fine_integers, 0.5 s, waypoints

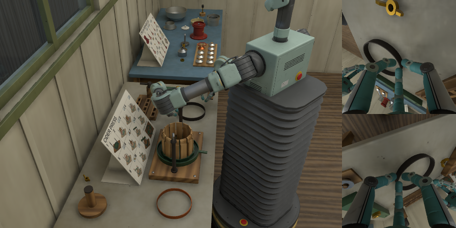R 449 27 774, 1 50 -87, 3 87 50, 13, tips 0 -15 147, 13 8 147, -12 7 146. L 457 250 774, -2 -50 -86, 3 86 -50, 14, tips 0 15 146, 13 -8 146, -13 -8 146. Base. Camera -759 1237 1926, 63 -49 -60, -63 -78 -2
44885,2670,77366,466,30300,8060,1327,0,-1481,14653,1299,765,14666,-1231,674,14648,45717,25031,77372,-502,-30212,8155,1418,0,1460,14623,1306,-802,14629,-1312,-796,14630,0,0,0

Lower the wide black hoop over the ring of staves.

44908,2662,77062,492,30251,8032,1387,0,-1457,14643,1317,791,14629,-1265,707,14666,45876,25020,77171,-528,-30305,8079,1509,0,1457,14627,1330,-746,14664,-1334,-743,14664,5,11,-11
